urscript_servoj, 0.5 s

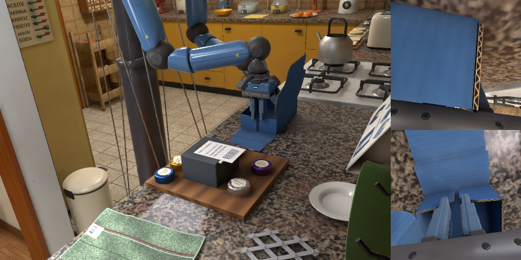R joints -18 9 90 0 -99 -72, 475 -87 64, 0 0 -100, -100 -1 0, 19. L joints -22 -12 94 -22 -42 33, 491 114 27, 71 -1 -70, 0 100 -1, 24. Torso joints 840. Base. Camera 922 -1084 542, -52 74 -43, 83 55 -8
servoj([-0.3179, 0.1640, 1.5703, -0.0036, -1.7338, -1.2607]) # right
rq_move(204) # right
servoj([-0.3762, -0.2065, 1.6487, -0.3906, -0.7261, 0.5716]) # left
rq_move(190) # left
set_torso([0.840])
set_base([0.000, 0.000, 0.0000])

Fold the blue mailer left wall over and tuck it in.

servoj([-0.2411, 0.1054, 1.6746, 0.0364, -1.7024, -0.8392]) # right
rq_move(5) # right
servoj([-0.3848, -0.2154, 1.6511, -0.4602, -0.6932, 0.6338]) # left
rq_move(233) # left
set_torso([0.841])
set_base([0.000, 0.000, 0.0003])
